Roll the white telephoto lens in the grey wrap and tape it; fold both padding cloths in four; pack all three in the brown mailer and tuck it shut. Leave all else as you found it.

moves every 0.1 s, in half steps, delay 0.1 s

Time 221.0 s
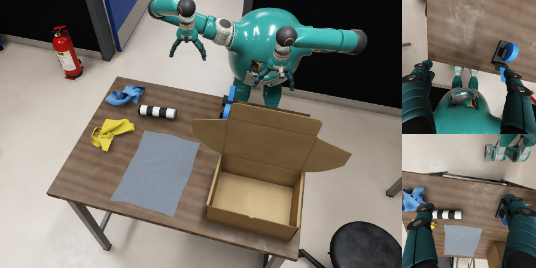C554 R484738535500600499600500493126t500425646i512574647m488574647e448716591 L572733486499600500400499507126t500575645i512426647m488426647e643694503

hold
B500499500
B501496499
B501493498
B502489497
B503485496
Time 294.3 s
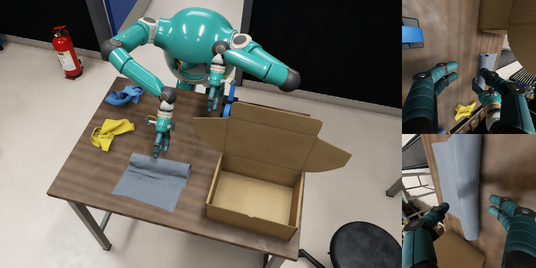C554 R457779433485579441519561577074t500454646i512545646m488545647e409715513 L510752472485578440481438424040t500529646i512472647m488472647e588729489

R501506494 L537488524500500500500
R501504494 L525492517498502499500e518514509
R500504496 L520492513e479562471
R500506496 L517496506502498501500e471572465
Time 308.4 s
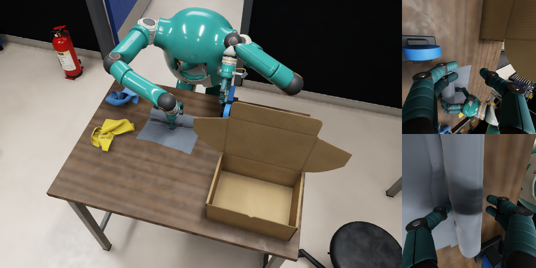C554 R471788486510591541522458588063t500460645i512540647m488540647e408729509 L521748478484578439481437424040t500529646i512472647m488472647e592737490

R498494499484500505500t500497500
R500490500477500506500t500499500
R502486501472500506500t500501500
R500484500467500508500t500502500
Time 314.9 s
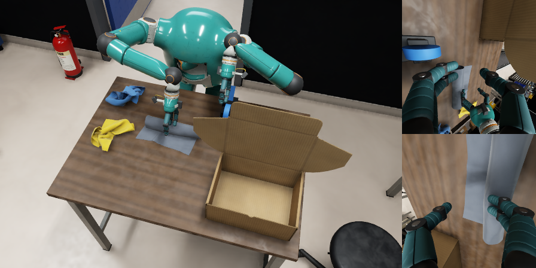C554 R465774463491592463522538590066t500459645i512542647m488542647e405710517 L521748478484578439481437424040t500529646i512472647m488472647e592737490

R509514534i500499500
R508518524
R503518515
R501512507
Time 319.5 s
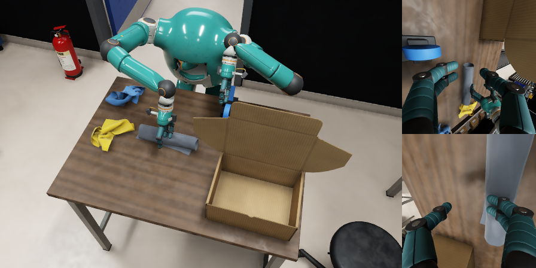C554 R460776447491593465528536589067t500459645i512542647m488542647e407715514 L521748478484578439481437424040t500529646i512472647m488472647e592737490

R506482528i500503500m500498500
R510484541i500496499m500496500
R514496548i500494499m500495500
R512508547i500494499e490486511
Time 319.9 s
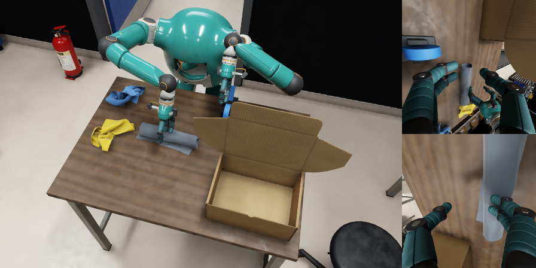C554 R461773451491593464528537589070t500459645i512547647m488544647e406712515 L521748478484578439481437424040t500529646i512472647m488472647e592737490

R510516537i500496500
R507518526
R502518517
R502516510
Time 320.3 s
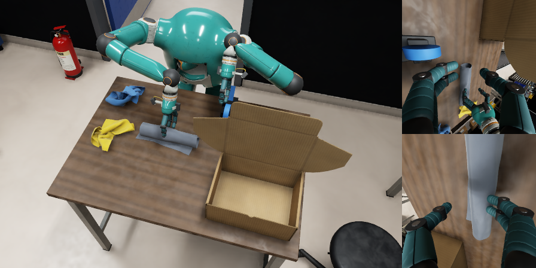C554 R463776461491593464528537588065t500459645i512540646m488540647e404711517 L521748478484578439481437424040t500529646i512472647m488472647e592737490

hold
hold
R500500500
hold
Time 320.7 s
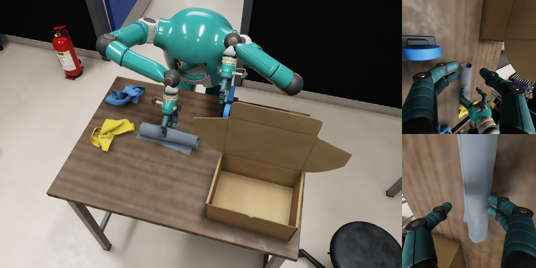C554 R464778462491593464528537588064t500459645i512540647m488540647e404712517 L521748478484578439481437424040t500529646i512472647m488472647e592737490

hold
hold
R499504497
R498506495
R497506492
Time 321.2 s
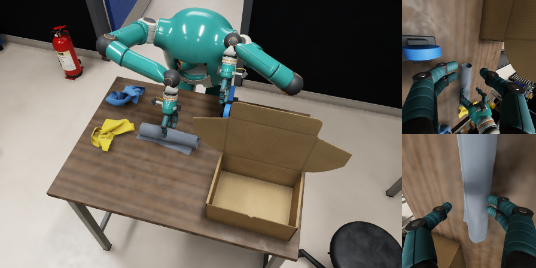C554 R464778462491593464528537588064t500459645i512540647m488540647e404712517 L521748478484578439481437424040t500529646i512472647m488472647e592737490

R497502489
R497496485
R496492482
R494490477
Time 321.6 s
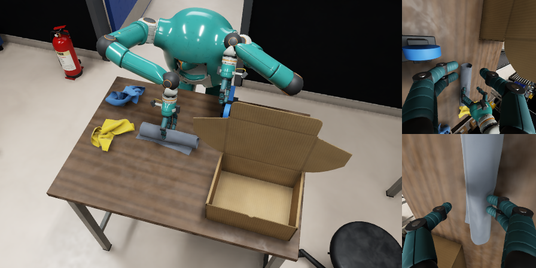C554 R463778459491593464528537589065t500459645i512540647m488540647e404713516 L521748478484578439481437424040t500529646i512472647m488472647e592737490

R493490474
R492492471
R492494471
R491496473
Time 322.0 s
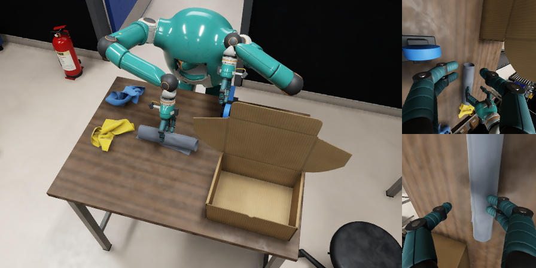C554 R461776454491593464528537589065t500459645i512540647m488540647e405713515 L521748478484578439481437424040t500529646i512472647m488472647e592737490

R491498473
R492500471
R493500470
R492502471
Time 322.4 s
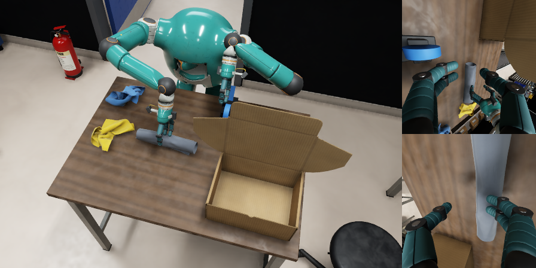C554 R460775448491593465528537589064t500459645i512540646m488540647e407715514 L521748478484578439481437424040t500529646i512472647m488472647e592737490

R491504470
R491506470i500501500
R492508471
R493506474
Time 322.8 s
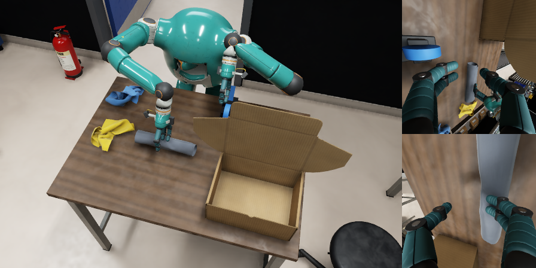C554 R458776442491593465528537589063t500459645i512539646m488539646e409717513 L521748478484578439481437424040t500529646i512472647m488472647e592737490

R493508474i500502500
R495510475
R495510479m500502500
R496508482
